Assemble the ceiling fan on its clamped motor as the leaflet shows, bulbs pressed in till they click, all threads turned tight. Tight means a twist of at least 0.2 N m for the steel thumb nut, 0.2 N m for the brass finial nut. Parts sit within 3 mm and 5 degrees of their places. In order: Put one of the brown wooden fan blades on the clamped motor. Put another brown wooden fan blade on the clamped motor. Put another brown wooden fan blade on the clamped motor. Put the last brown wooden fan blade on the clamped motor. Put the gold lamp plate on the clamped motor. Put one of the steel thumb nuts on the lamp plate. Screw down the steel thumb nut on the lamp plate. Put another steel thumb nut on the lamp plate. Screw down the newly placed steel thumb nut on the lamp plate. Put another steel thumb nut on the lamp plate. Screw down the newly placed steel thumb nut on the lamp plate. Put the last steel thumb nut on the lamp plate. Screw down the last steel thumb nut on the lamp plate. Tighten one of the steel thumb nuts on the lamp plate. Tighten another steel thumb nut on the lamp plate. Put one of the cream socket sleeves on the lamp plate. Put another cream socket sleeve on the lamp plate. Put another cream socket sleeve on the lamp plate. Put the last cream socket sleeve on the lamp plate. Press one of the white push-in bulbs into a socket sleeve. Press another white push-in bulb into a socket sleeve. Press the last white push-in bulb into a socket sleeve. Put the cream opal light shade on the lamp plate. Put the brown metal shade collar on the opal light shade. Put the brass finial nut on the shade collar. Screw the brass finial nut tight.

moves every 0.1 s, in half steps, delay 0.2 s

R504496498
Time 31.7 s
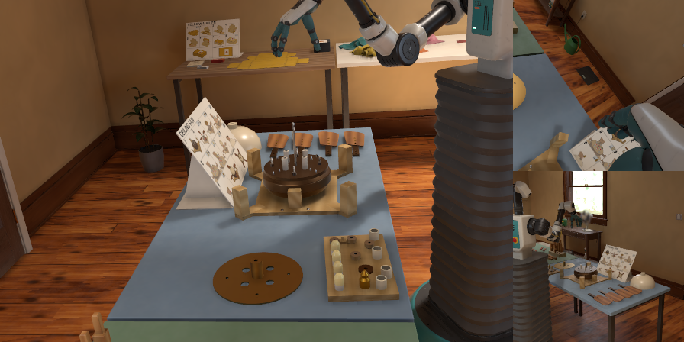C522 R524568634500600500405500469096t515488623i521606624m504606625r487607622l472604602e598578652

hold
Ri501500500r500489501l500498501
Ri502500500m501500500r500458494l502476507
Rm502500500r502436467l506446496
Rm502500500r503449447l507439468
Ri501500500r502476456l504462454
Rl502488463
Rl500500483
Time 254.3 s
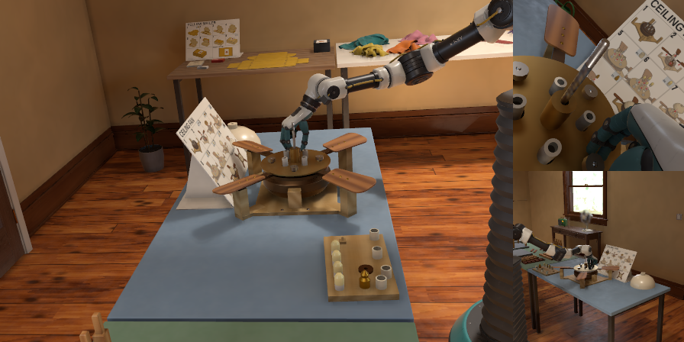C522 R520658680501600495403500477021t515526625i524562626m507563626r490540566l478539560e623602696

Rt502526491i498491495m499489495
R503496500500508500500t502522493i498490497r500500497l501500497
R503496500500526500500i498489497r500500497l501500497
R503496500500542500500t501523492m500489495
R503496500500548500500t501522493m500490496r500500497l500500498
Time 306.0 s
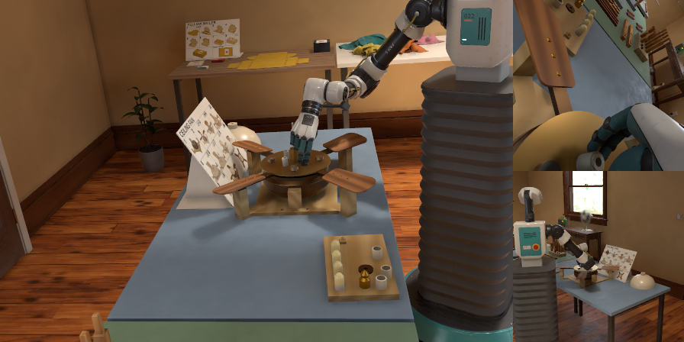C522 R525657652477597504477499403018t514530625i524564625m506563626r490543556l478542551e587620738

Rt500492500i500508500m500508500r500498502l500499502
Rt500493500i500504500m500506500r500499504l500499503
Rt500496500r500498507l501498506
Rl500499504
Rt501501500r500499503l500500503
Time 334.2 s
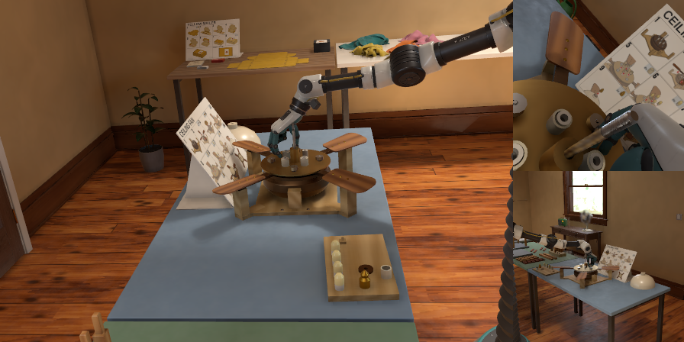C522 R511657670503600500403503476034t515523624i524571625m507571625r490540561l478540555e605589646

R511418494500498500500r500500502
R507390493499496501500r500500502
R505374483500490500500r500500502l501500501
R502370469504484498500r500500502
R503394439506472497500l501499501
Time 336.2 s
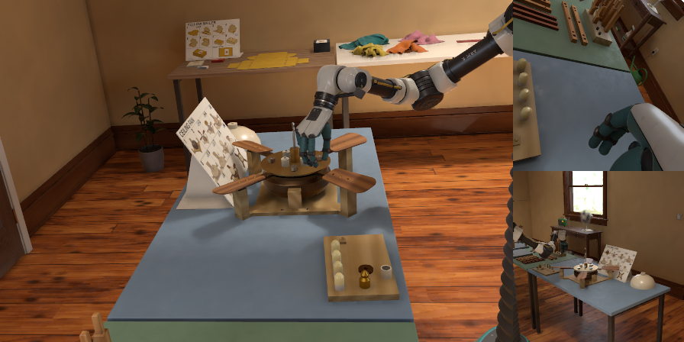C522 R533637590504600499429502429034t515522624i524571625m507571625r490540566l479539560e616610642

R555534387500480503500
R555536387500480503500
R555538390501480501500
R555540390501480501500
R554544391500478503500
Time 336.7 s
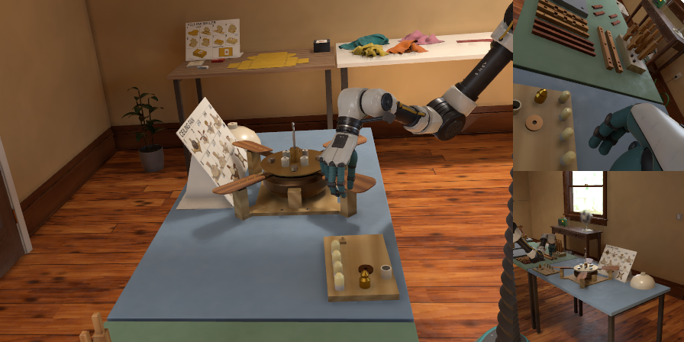C522 R546646560503600498442500419034t515522624i524571625m507571625r490540566l479539560e624624616

R554548394500478503500
R550552407500480503500
R542554424502484504500
R527554451500488503500
R515550476
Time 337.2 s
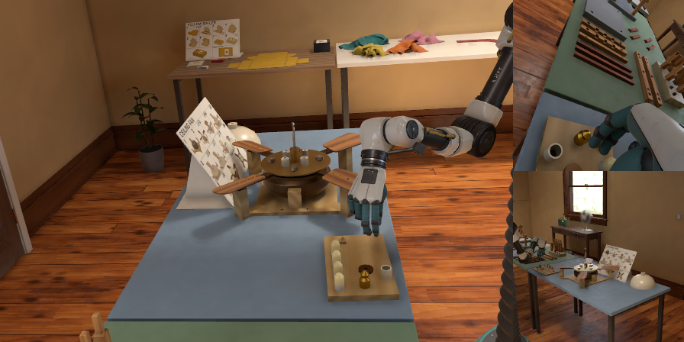C522 R559659533502600500458500409034t515522624i524571625m507571625r490540566l479539560e635628592

R507534493499498501500
hold
hold
R501496499
hold
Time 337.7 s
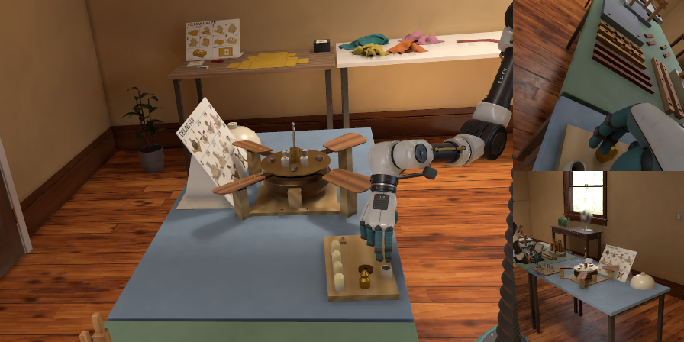C522 R563670526500600500464500407034t515522624i524571625m507571625r490540566l479539560e639628587

R503498500i500501500
R503518500
R503542500
R503552500
R503544500
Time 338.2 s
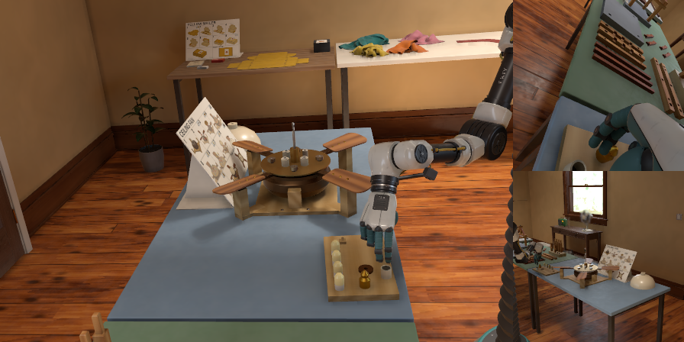C522 R563671526500600500463500407034t515522624i524571625m507571625r490540566l479539560e639628587

R503526500
R503510500
hold
hold
Rt500503500i500497500m500497500
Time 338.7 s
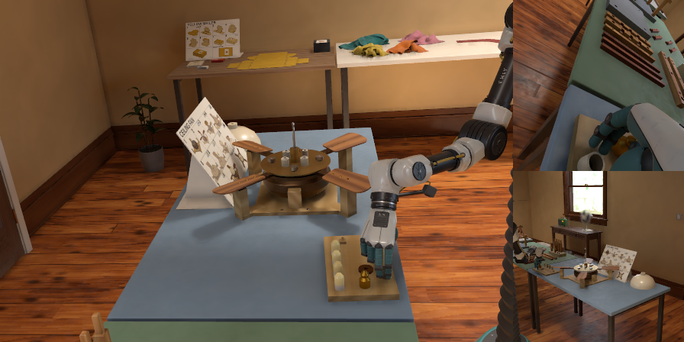C522 R563681526500600500463500407034t515522624i524572625m507571625r490540566l479539560e639629587

Rt500512500i500489500m500488500
Ri500489500
Rt500503500i499499500m499499500
Rt500507498i499499499m499499498r500501498l500501498
Rt501511496i499497498m499496497r500500497l500500497
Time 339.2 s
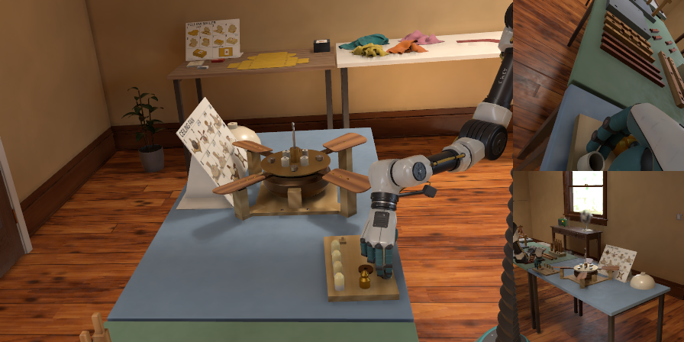C522 R563681526500600500463500407019t515529625i524563626m507563626r490540566l479539560e639629587

R503494500l501500497
R500472503501502501500t500509498i499494499m500494499r500500497l501500497
R500446508501506501500t500508498r500500497
R497428535501522501500l500500498
R491426571503540500500t500509497m500495498r500500497l500500498
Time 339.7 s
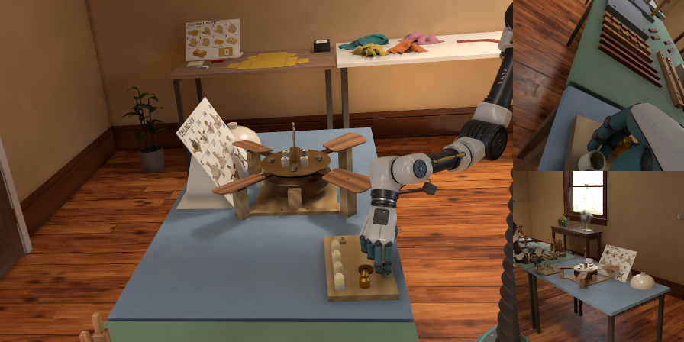C522 R562678526500600500462500407018t516531624i524564625m506564625r490540562l479539556e639629587

R486432597503554500500
R483440608503562500500r500501497l500501498
R483446611503566500500
R480448611504566498500
R480450614504566498500m500496498r500501499l500501499
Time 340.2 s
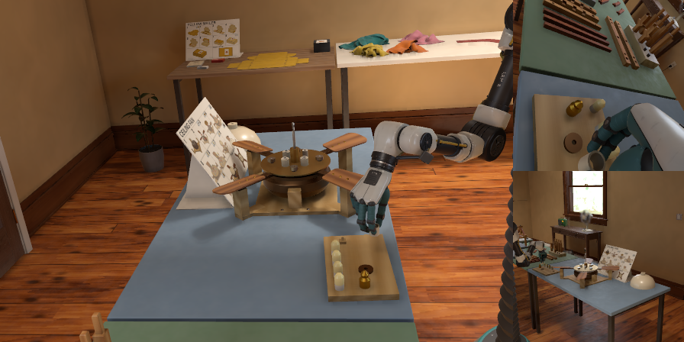C522 R559662547500600502428501431018t515531624i523563625m506563625r490540558l479540553e643634598

R479452615504566501500
R479454615504566501500
R478454617504564501500r499501499l500501499
R476452618503564503500
R476452621503564503500
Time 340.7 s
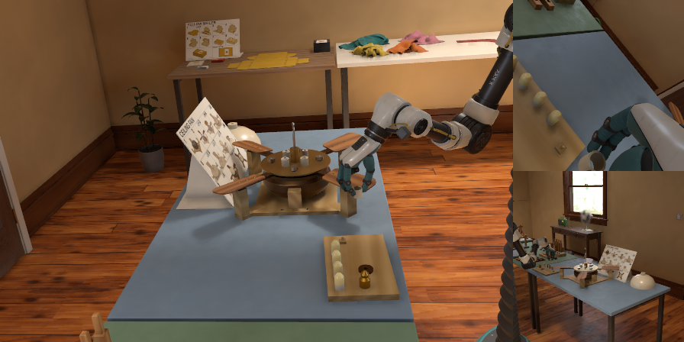C522 R554650577501600504402502482018t515531624i523563625m506563625r490541557l478541552e640634616

R475452619503562503500
R473454618504560504500
R472456617504556504500
R470454618503554503500
R469454617501550501500
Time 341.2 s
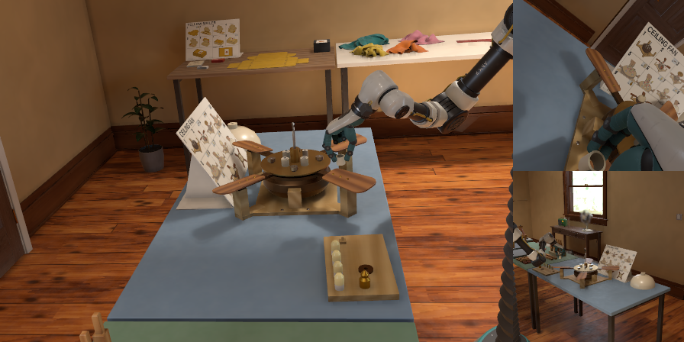C522 R547639608501600505407499537018t515531624i523563625m506563625r490542556l478542551e631625638

R466454617500548503500
R462454616500544503500
R460458614499540501500t499509498r500501499
R459470616497538503500
R456482616494536503500
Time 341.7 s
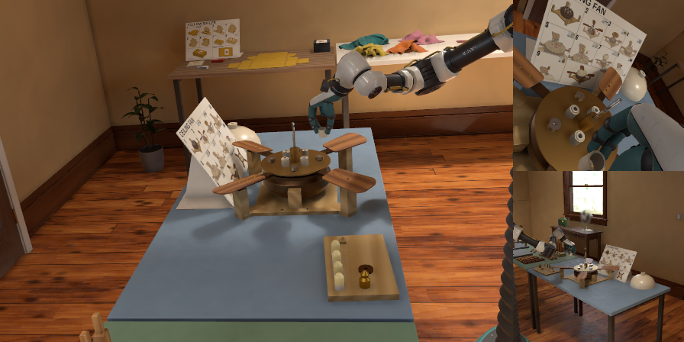C522 R538628638501600505431497572018t515531624i523563625m506563625r490542556l478542551e622602661

R459516604496530502500
R464552590496524502500
R479584557499516501500
R491590527500508503500
R500582506
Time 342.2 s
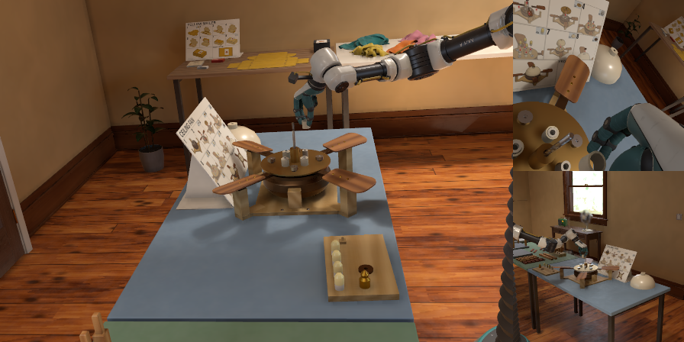C522 R527632666501600500453500588018t514531624i523563625m506564625r490543556l478542551e618591665

R503566497
R504538496
hold
hold
hold
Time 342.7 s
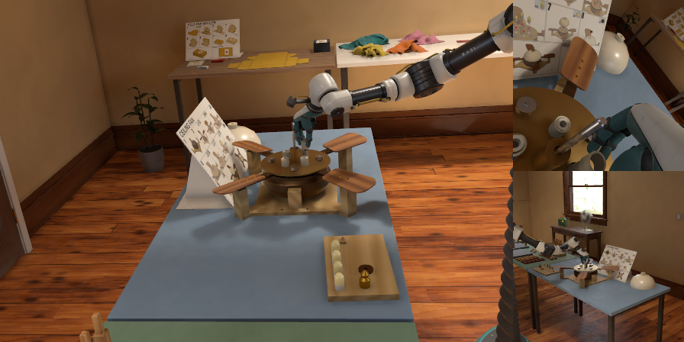C522 R526649668500600500455500589018t514531624i523563625m506564625r490543556l478542551e620603657

hold
Rt502510498
hold
R503498497500500503500
R501498496500500506500
R501496499500500506500
R501498499t500506498i500497499m500497499
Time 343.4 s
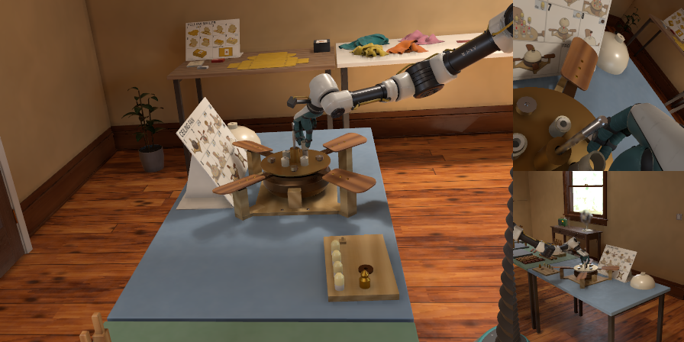C522 R526649668499600500455499589018t515531624i523563625m506564625r490543556l478542551e620603657

R501504499
R503506497
R504508498
R504508498
R503508500
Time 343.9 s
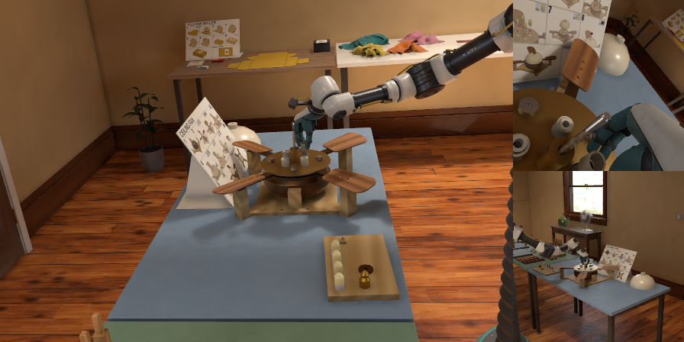C522 R526651667496600500455498589018t515530624i524563625m506564625r490543556l478542551e621603658

R501506499
R503506500
R503506500
R503506500
R503506497
